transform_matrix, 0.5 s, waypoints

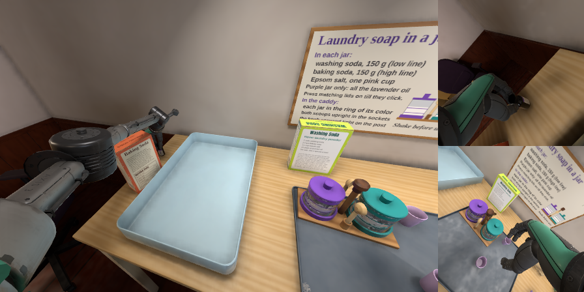R 398 -391 292, 0 0 -100, 97 26 0, 48, tips 15 15 124, 24 78 126, 6 78 125, -10 40 66, -22 39 59. L 649 539 65, 0 0 -100, -25 -97 0, 8, tips 17 -34 124, 19 -63 126, 6 -52 125, -10 -43 56, -22 -42 51. Base. Head 18 29. Camera 141 28 514, 77 27 -58, 31 -95 -4
right matrix: -0.261 0.965 -0.002 0.398 0.965 0.261 -0.003 -0.391 -0.003 -0.003 -1.000 0.292; gripper: 0.048; thumb: 0.015 0.015 0.124; index: 0.024 0.078 0.126; middle: 0.006 0.078 0.125; ring: -0.010 0.040 0.066; little: -0.022 0.039 0.059
left matrix: 0.968 -0.249 -0.002 0.649 -0.249 -0.968 0.000 0.539 -0.002 0.000 -1.000 0.065; gripper: 0.008; thumb: 0.017 -0.034 0.124; index: 0.019 -0.063 0.126; middle: 0.006 -0.052 0.125; ring: -0.010 -0.043 0.056; little: -0.022 -0.042 0.051
base: 0.000 0.000 0.000
head: 0.314 0.507

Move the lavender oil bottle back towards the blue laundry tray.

right matrix: -0.262 0.965 -0.002 0.398 0.965 0.262 -0.004 -0.391 -0.003 -0.003 -1.000 0.292; little: -0.022 0.039 0.060
left matrix: 0.968 -0.249 -0.002 0.649 -0.249 -0.968 0.000 0.540 -0.002 0.001 -1.000 0.064; gripper: 0.010; thumb: 0.016 -0.033 0.124; index: 0.020 -0.063 0.126; middle: 0.006 -0.054 0.125
head: 0.312 0.508
